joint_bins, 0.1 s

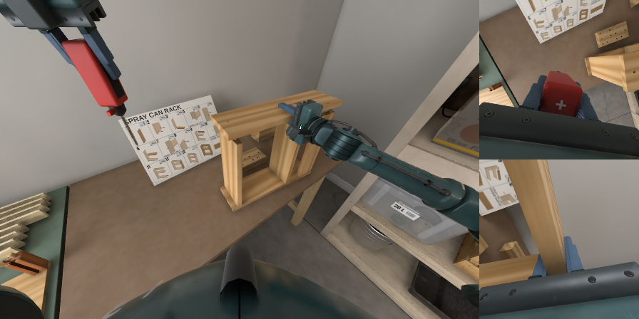R joints 55 52 -58 115 3 -29 -24, 592 -135 347, 88 47 -1, 0 1 100, 18. L joints 140 49 -105 94 -67 101 -136, 448 263 492, 26 0 -97, 1 -100 0, 42. Torso joints 414. Base. Head 0 42. Camera 114 0 569, 74 0 -67, 0 -100 0

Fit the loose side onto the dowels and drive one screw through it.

128 128 128 128 128 128 128 0 128 128 128 128 128 128 128 74 128 128 128 128 128 128
